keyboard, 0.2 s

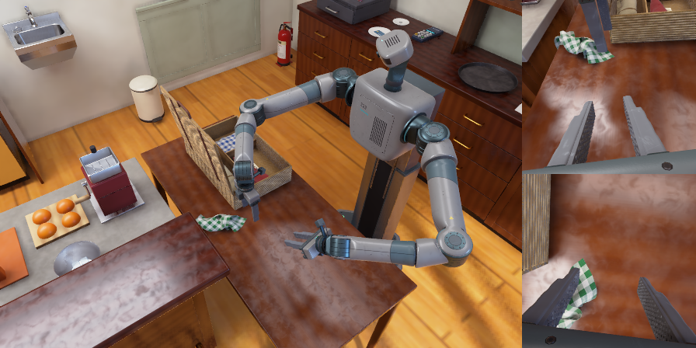R -62 1283 1034, 7 100 5, 53 1 -85, 82. L 106 1237 858, -56 62 56, 71 0 71, 41. Base. Camera 1403, -1 71 70, 100 1 0

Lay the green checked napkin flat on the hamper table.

R> a2 f3 w2 e7 j1 x2
